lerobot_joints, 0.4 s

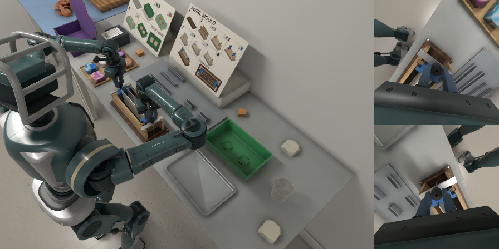R joints 92 26 -93 108 -90 87 -161, 400 -53 123, 1 0 -100, -89 45 -1, 27. L joints 92 51 -94 106 -90 88 161, 451 224 124, 0 0 -100, 96 28 0, 27. Torso joints 412. Base. Camera -71 -669 1087, 46 39 -80, 66 -75 1
{"right_j1.pos": 91.9, "right_j2.pos": 25.8, "right_j3.pos": -93.5, "right_j4.pos": 107.9, "right_j5.pos": -89.6, "right_j6.pos": 87.1, "right_j7.pos": -161.3, "right_grip.pos": 25, "left_j1.pos": 91.8, "left_j2.pos": 50.9, "left_j3.pos": -93.5, "left_j4.pos": 105.7, "left_j5.pos": -89.5, "left_j6.pos": 87.6, "left_j7.pos": 160.9, "left_grip.pos": 25, "t1.pos": 411.6, "forward.pos": 0.0, "left.pos": 0.0, "turn_left.pos": 0.0}

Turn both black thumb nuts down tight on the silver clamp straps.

{"right_j1.pos": 92.2, "right_j2.pos": 25.8, "right_j3.pos": -94.3, "right_j4.pos": 107.8, "right_j5.pos": -89.4, "right_j6.pos": 86.3, "right_j7.pos": -140.5, "right_grip.pos": 0, "left_j1.pos": 91.3, "left_j2.pos": 51.0, "left_j3.pos": -93.3, "left_j4.pos": 105.7, "left_j5.pos": -89.9, "left_j6.pos": 87.5, "left_j7.pos": 139.9, "left_grip.pos": 0, "t1.pos": 414.3, "forward.pos": 0.0, "left.pos": -0.1, "turn_left.pos": 0.0}
